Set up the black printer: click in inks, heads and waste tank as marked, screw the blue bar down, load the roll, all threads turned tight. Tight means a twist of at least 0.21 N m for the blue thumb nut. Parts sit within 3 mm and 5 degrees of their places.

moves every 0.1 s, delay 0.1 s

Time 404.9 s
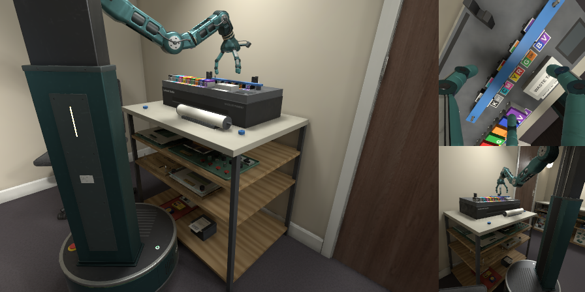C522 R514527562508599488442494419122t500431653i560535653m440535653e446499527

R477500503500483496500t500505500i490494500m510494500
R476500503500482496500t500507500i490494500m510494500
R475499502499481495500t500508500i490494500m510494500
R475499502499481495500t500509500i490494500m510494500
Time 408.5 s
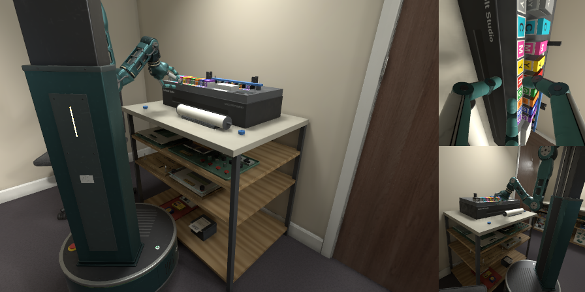C522 R443544571561556557567425502042t500471653i525515652m475515652e385536495

R489508502493485491500
R489508502493485491500
R489508502493484491500
R489508502493484491500
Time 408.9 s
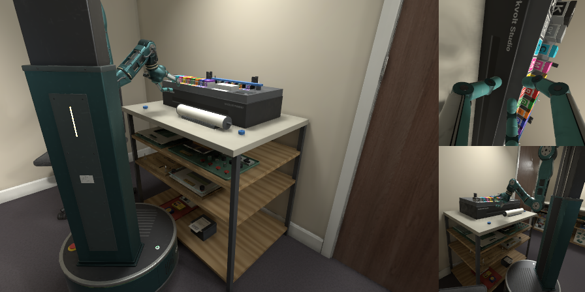C522 R437548572553555565552419526042t500471653i525515652m475515652e383536493

R490508502493485491500
R490508502493484491500
R490507502493484491500
R490507502493484491500
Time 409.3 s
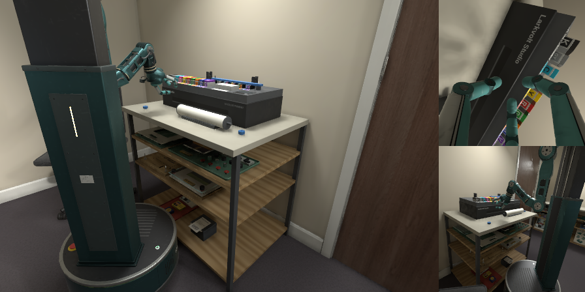C522 R433551573545555570535417543042t500471653i525515652m475515652e382536491

R490507502492484491500
R491507502492485492500
R491506503492485492500
R491506503493484492500
